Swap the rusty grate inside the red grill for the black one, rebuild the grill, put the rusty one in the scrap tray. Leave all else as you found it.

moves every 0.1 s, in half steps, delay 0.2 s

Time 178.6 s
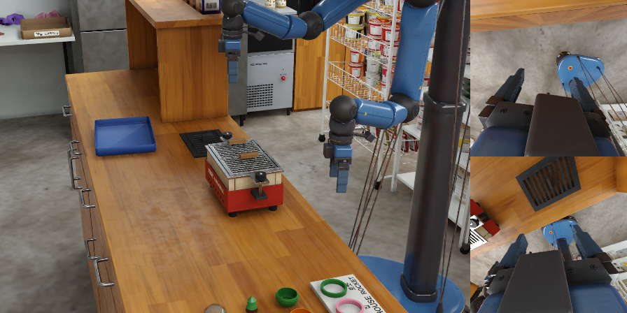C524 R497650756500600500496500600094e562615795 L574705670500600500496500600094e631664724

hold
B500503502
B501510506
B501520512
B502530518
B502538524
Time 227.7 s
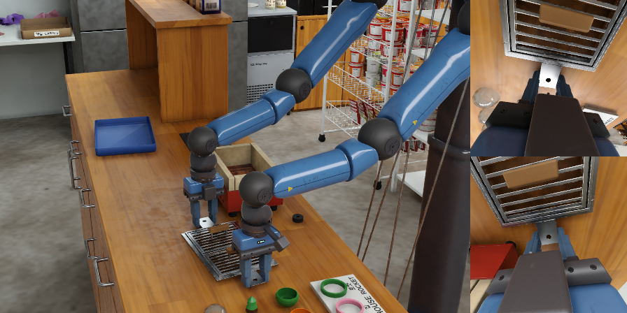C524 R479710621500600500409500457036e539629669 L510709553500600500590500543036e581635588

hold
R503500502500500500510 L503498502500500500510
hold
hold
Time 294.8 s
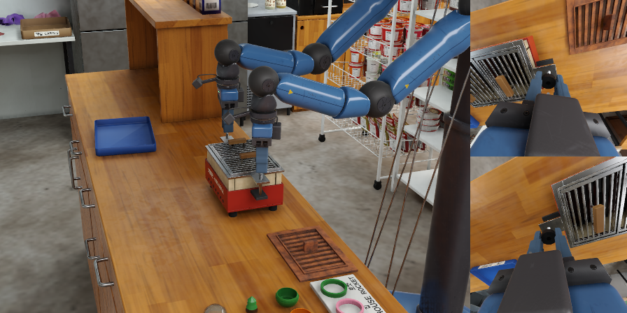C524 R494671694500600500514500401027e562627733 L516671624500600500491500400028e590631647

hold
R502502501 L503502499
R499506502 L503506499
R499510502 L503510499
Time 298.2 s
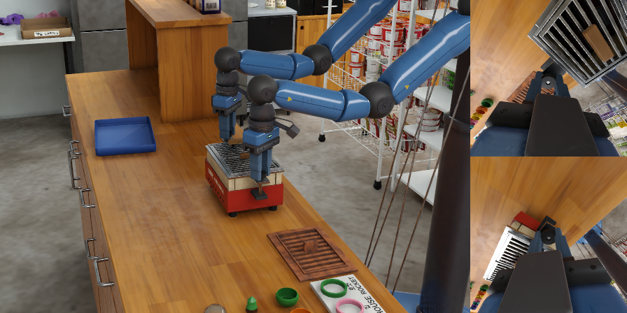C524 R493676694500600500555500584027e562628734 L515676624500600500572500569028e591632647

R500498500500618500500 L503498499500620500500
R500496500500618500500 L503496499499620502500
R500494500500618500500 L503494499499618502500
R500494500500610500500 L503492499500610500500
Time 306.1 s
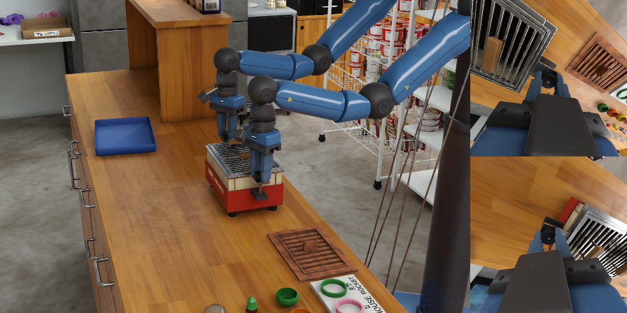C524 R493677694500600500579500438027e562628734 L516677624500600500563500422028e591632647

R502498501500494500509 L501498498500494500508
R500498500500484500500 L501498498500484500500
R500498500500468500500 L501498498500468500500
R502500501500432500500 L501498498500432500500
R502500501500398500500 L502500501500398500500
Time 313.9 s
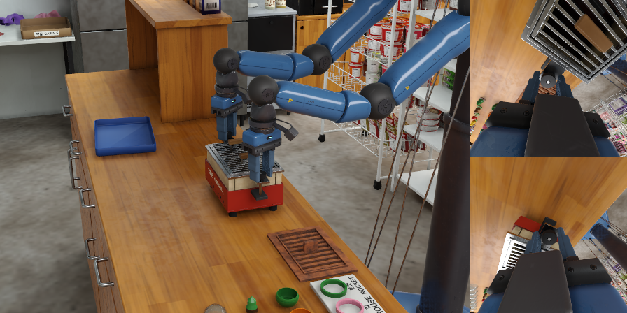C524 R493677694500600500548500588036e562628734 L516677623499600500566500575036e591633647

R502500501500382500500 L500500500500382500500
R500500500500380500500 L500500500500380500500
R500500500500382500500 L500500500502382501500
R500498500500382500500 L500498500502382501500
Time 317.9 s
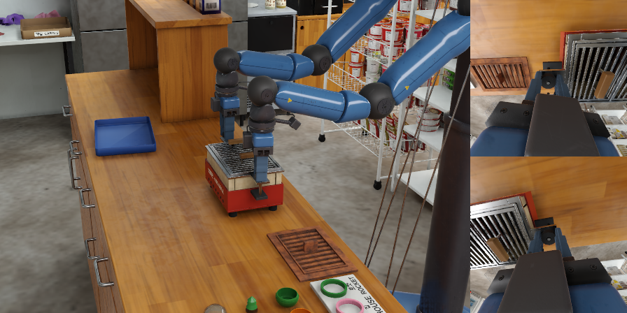C524 R493677694500600500480500598027e562628734 L515677624499600500503500600029e591632647

R500500500500618500500 L504498500498618499500
R500500500500618500500 L504498500498618499500
R500500500501618498500 L503498499497618501500
R500500500501618498500 L503498499497618501500
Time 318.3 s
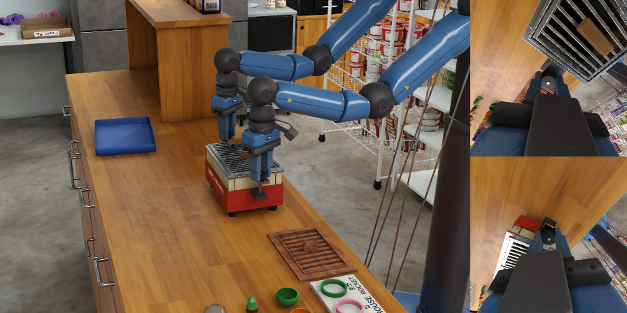C524 R493677694500600499564501577027e562629734 L516677624500600501580500561029e591632647

R500500500501618498500 L503498499499618502500
R500500500500620500500 L503498499500620500500
R500500500500620500500 L503498499500620500500
R500500500500610500500 L503498499499610502500
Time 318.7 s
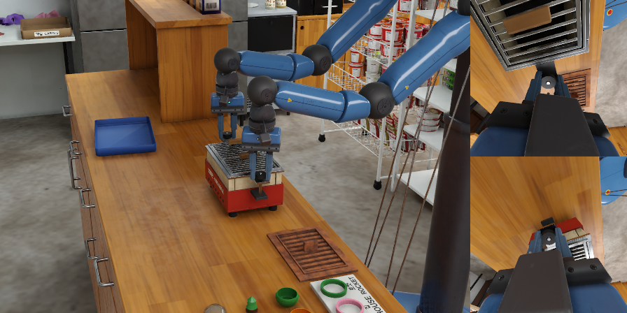C524 R493677694500600500600500498027e562629734 L516677624500600500597500476029e591632647

R500500500500568500500 L501498498499568502500
R500500500500524500500 L501498498500524500500
hold
hold
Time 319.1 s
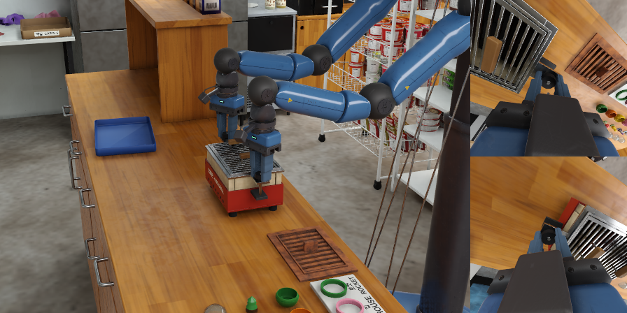C524 R493677694500600500579500439027e562628734 L516677624500600500563500423029e591633647

R500500500500498500510 L501498498500498500510
R500500500500494500509 L501498498500494500507
R500500500500484500500 L500498500500484500500
R500500500500468500500 L502500501500466500500
R500498500500432500500 L502500501500432500500
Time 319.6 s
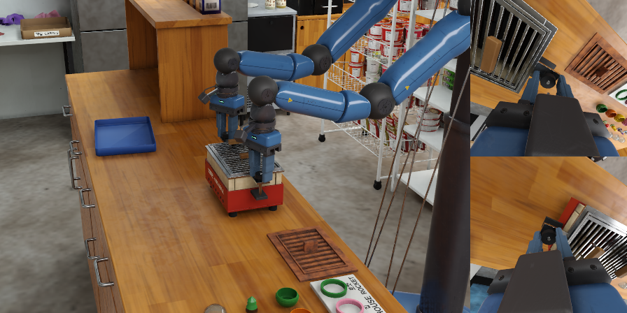C524 R493677694500600500581500441036e562628734 L516677623500600500566500424038e591633647

R502498501500398500500 L502500501500400500500
R503498499500384500500 L500498500500384500500
R503500499500382500500 L500498500500382500500
R500500500500382500500 L500500500500382500500
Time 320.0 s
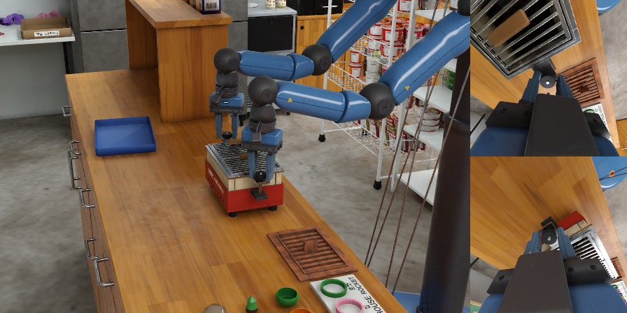C524 R493677694500600500600500495036e562628734 L516677623500600500596500473036e591633647

R500500500500382500500 L502500501500380500500
R500500500500382500500 L502498501500380500500
R502500501500380500500 L502500501500382500500
R502498501501382498500 L500500500500382500500
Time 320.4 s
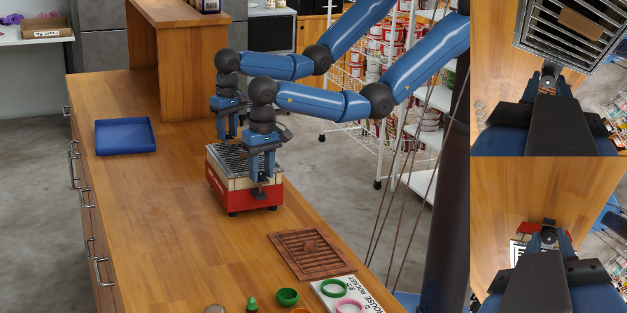C524 R493677694500600500558500582036e562629734 L516677624500600500574500567036e591633647

R502498501501382498500 L500500500500382500500
R500498500500380500500 L500498500499382502500
R500500500500382500500 L502498501499382502500
R500500500500382500500 L502500501502382501500
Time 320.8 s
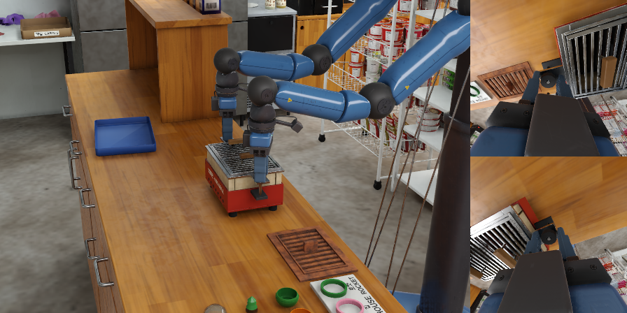C524 R493677694500600500483500599036e562628734 L516677624500600500505500600036e591632647

R502498501500380500500 L500500500502380501500
R502498501500382500500 L500498500500380500500
R500500500500382500500 L500498500500382500500
R500500500500380500500 L500500500500382500500
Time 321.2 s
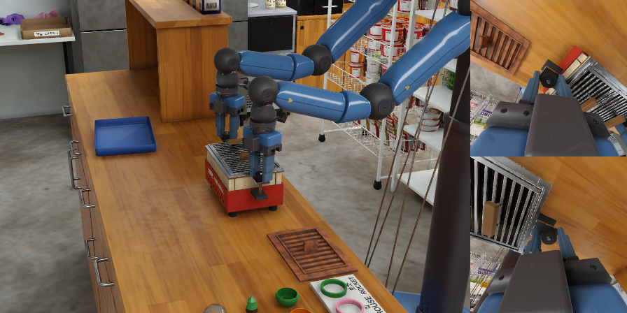C524 R493677694500600500412500548036e562628734 L516677624500600500425500566036e591633647

R500500500500382500500 L500500500502382501500
R500500500500382500500 L502498501502382501500
R500498500500382500500 L502498501500382500500
R502498501500382500500 L500500500500380500500
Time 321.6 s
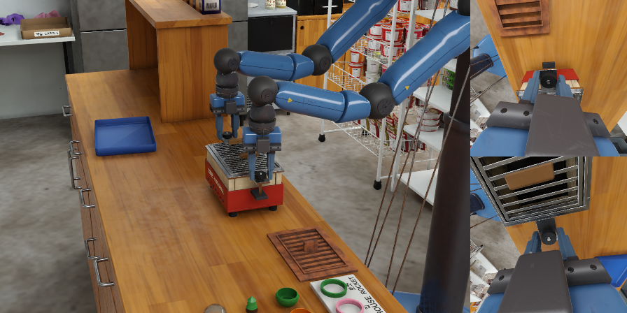C524 R493677694500600500408500462036e562628734 L516677624500600500401500484036e591633647

R502498501500382500500 L500500500500382500500
R500500500500380500500 L500498500500382500500
R500500500500390500500 L502498501500390500500
R500500500500432500500 L502500501500430500500
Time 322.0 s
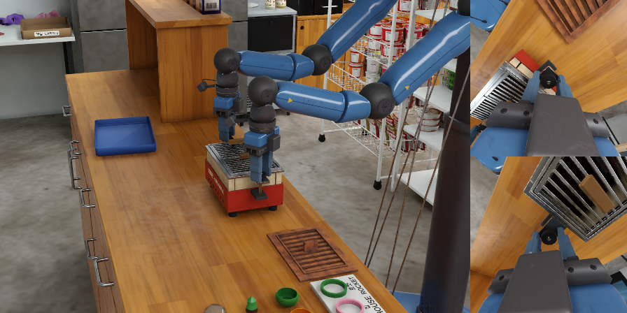C524 R493677694500600500472500404036e562628734 L516677624500600500451500413036e591633647

R502498501500476500500 L500500500500476500500
hold
hold
R500500500500502500464 L502500501500502500464
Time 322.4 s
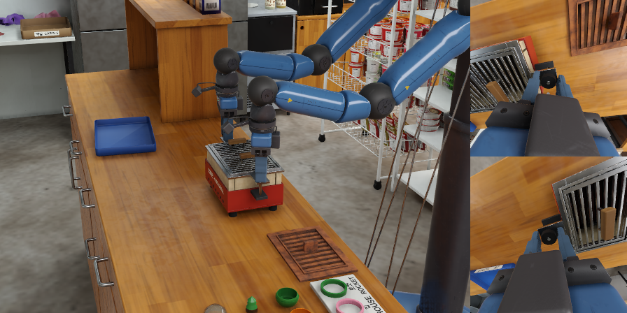C524 R493677694500600500514500401036e562628734 L516677624500600500491500400036e591633647

R500500500500506500500 L502500501500506500500
R500500500500516500500 L500500500500516500500
R500498500500534500500 L500498500500532500500
R500498500500568500500 L502498501500568500500
R500498500500600500500 L502498501500602500500
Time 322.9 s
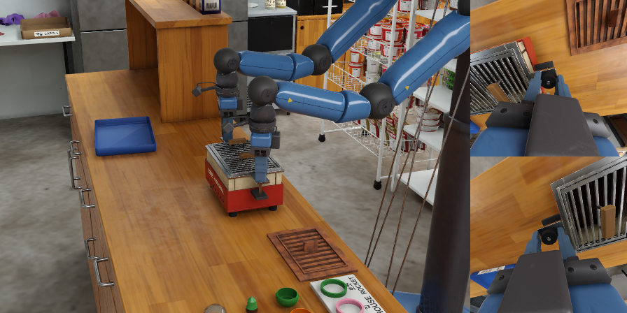C524 R493677694500600500508500400036e562628734 L516677623500600500486500401029e591633647

R500498500499616502500 L502498501500616500500
R500498500499618502500 L501498503500618500500
R500498500500618500500 L501498503500618500500
R500498500500620500500 L501498503500618500500
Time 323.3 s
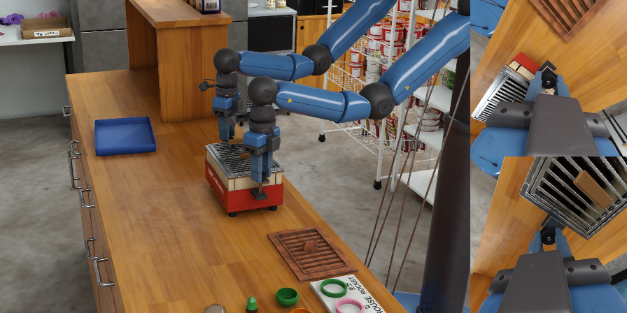C524 R493677694500600500435500424028e562629734 L516677623500600500420500440029e591633647

R500498500500620500500 L502498504500620500500
R500498500500618500500 L502498504500620500500
R500498500500618500500 L502498504500620500500
R500498500500618500500 L503498502500618500500
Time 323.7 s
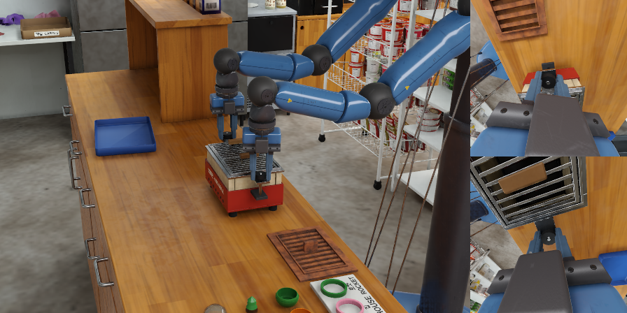C524 R493677694500600500400500492028e562628734 L516677623500600500401500514029e591632647

R500498500500618500500 L503498502500618500500
R500498500500618500500 L503498502500618500500
R500498500502620501500 L503498502500620500500
R500498500502620501500 L503498502500620500500
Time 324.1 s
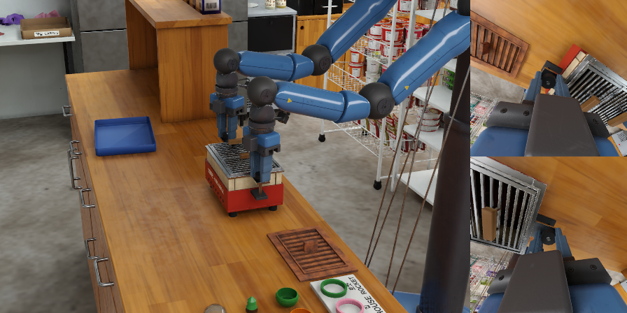C524 R493678694501600500439500579028e562628734 L515677623500600500459500591029e591632647

R500498500502618501500 L503498502500618500500
R500498500502618501500 L504498500500618500500
R500498500502620501500 L504498500500620500500
R500498500502620501500 L504498500500622500500
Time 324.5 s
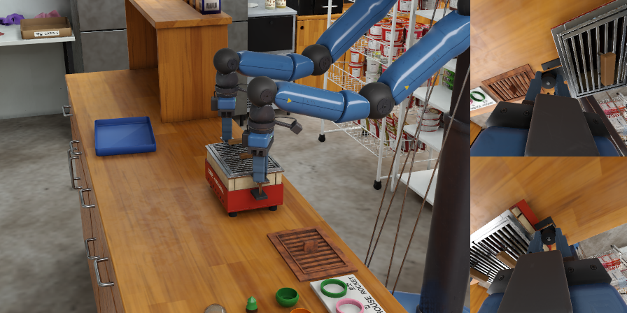C524 R493678694500600500513500599028e562628734 L515677624500600500535500594029e591632647

R500498500500620500500 L502498501500620500500
R500498500500620500500 L501500503500620500500
R500498500500620500500 L502500504500622500500
R500498500500622500500 L502500504500624500500
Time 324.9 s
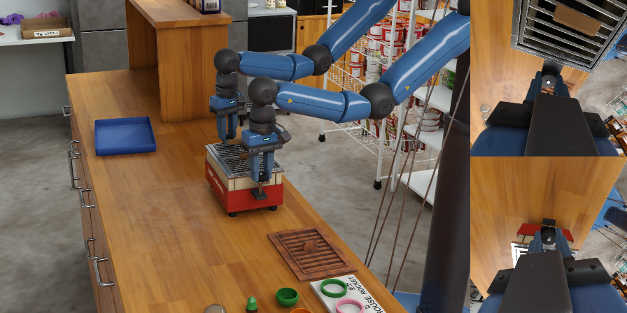C524 R493678694500600500585500552028e562629734 L516677623500600500595500533027e591633647

R500498500500622500500 L503500502500624500500
R500498500500614500500 L503500502500616500500
R500498500500574500500 L503500499500572500500
L503500499500528500500
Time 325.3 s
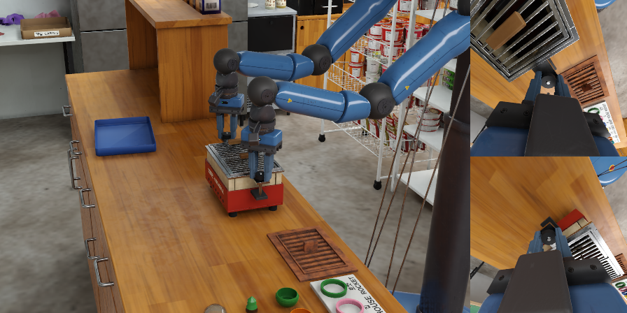C524 R493678694500600500591500458028e562628734 L516677624500600500579500438028e591633647

hold
hold
R502498501500506500514 L500500500500504500514
hold
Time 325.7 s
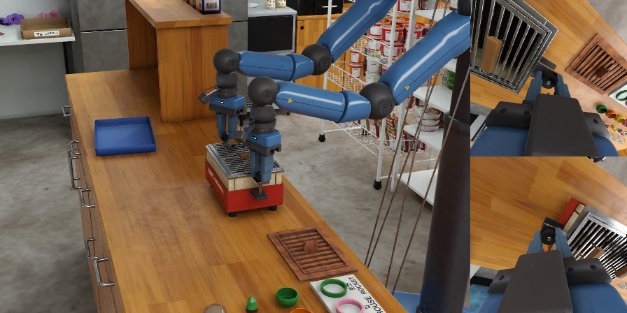C524 R493678694501600500580499440028e562628734 L516677624500600500565500424028e591633647

hold
hold
hold
hold
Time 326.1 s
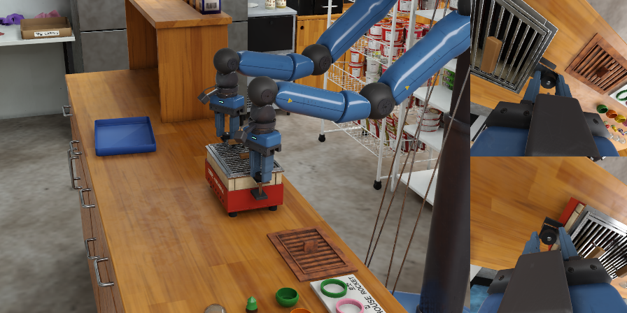C524 R493677694500600500579500439042e562628734 L516678624500600500564500423040e591633647

R500496500 L502494501
R500478500 L502476501
R502458501499498502500 L503458499499498502500
R507454504499492506500 L502456497498484503500
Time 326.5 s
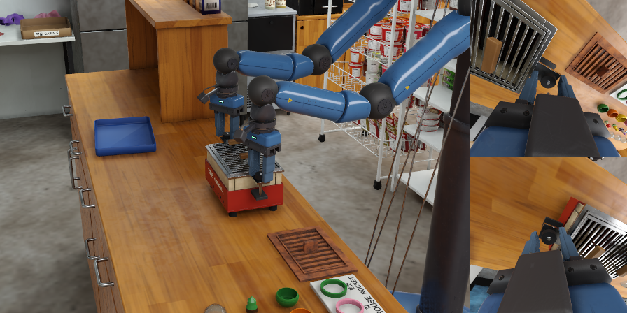C524 R493677694501600500578499438042e562628734 L516677624500600500563500423042e591633647

R515464509498486508500 L504468493499468506500
R526480518495484509500 L512480484499454509500
R538492527495484513500 L522488471500444512500
R552498538494480518500 L531494460501434514500
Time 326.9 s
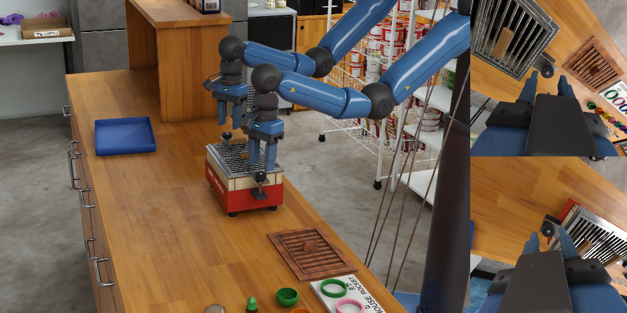C524 R495668696496600498583502444042e564631735 L516669622496600499575502434042e591633647

R563500542493474519500 L538498453503426518500
R569506548493474519500 L541498450505422519500
R569510548496474519500 L541498447507420520500
R570518546501472514500 L538504448511422521500
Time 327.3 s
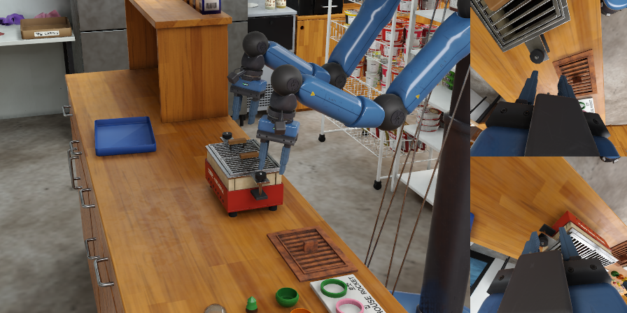C524 R507668704483598491590511458042e576645742 L523668613485599496597514480042e599639644

R568524545503472511500 L536512451513424522500
R568532543504474509500 L531520456515422523500
R568536543505474508500 L529528459517424522500
R568536543506474506500 L526538464521424524500
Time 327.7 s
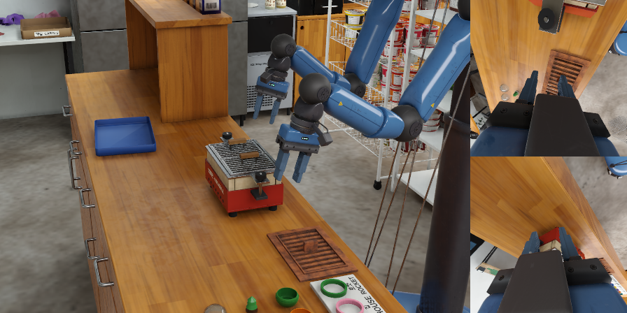C524 R523672714475596487595522477042e594657753 L531669602473596492588528539042e609646642

R568534543506474506500 L524546468522424525500
R569534541506474506500 L523550469524426526500
R570536542506474506500 L523552469526428527500
R569536541508476507500 L521552468529430526500
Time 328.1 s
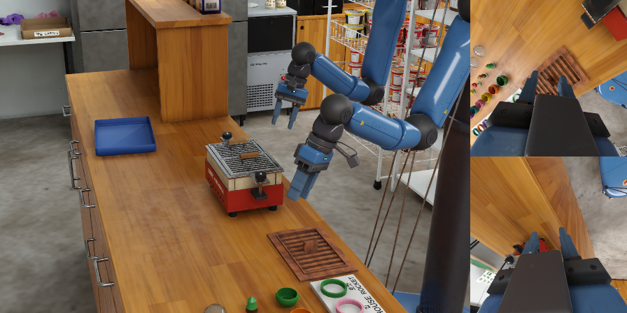C524 R540681724472595485596528500042e617664766 L537680593460591488539529588042e623654643

R569536541508476507500 L521550468530432527500
R562532537506476506500 L518544474529438526500
R554528534504480505500 L517538480524450522500
R539520525505486503500 L511530486516468512500
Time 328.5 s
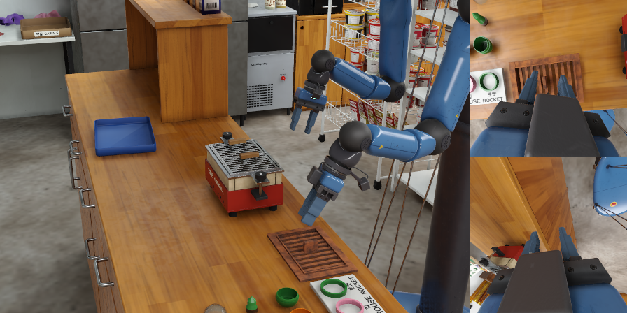C524 R553688732471594485593532517042e633664774 L541690587451586485492513599042e630657645

R524512514503492502500 L504522493508484507500
R510506506502496501500 L499512497502494504500
R503504502500498500500 L500506500
hold
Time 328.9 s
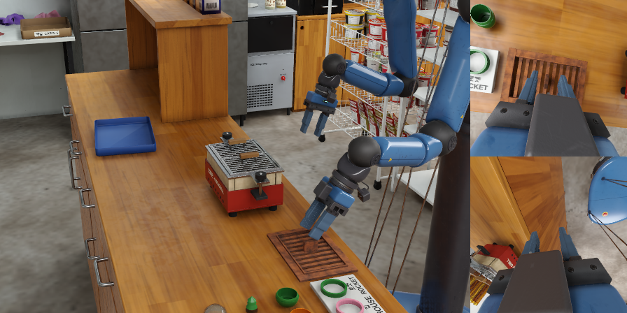C524 R561691736470594484590534527042e645662780 L543696585446583483470500595042e634659647

hold
hold
L501516498500500500488
L501532498
L500538500
